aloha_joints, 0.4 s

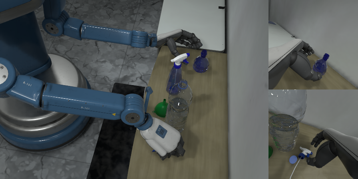R joints 64 -7 -84 45 53 -44 35, 837 264 76, -11 11 -99, 89 46 -5, 63, tips 21 25 177, 33 109 178, 9 109 178, -14 57 94, -30 55 85. L joints -11 -9 41 106 -51 -25 116, 510 694 78, 81 37 -46, 30 -93 -22, 102, tips 21 -5 177, 30 -128 178, 6 -128 178, -18 -129 173, -39 -129 154. Torso joints 231. Camera 1229 -154 1151, -51 35 -79, 57 82 0
[-0.184, -0.159, 0.709, 1.853, -0.886, -0.435, 2.017, 0.75, 0.021, -0.005, 0.177, 0.030, -0.128, 0.178, 0.006, -0.128, 0.178, -0.018, -0.129, 0.173, -0.039, -0.129, 0.154, 1.115, -0.131, -1.472, 0.780, 0.926, -0.770, 0.615, 0.46, 0.021, 0.025, 0.177, 0.033, 0.109, 0.178, 0.009, 0.109, 0.178, -0.014, 0.057, 0.094, -0.030, 0.055, 0.085, 0.231]

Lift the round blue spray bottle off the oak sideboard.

[-0.164, -0.138, 0.693, 1.807, -0.943, -0.440, 2.079, 0.73, 0.021, -0.007, 0.177, 0.030, -0.128, 0.179, 0.006, -0.127, 0.178, -0.018, -0.126, 0.173, -0.039, -0.129, 0.154, 1.098, -0.155, -1.473, 0.724, 0.940, -0.740, 0.574, 0.46, 0.021, 0.024, 0.177, 0.033, 0.109, 0.178, 0.009, 0.109, 0.178, -0.015, 0.057, 0.093, -0.030, 0.055, 0.085, 0.231]
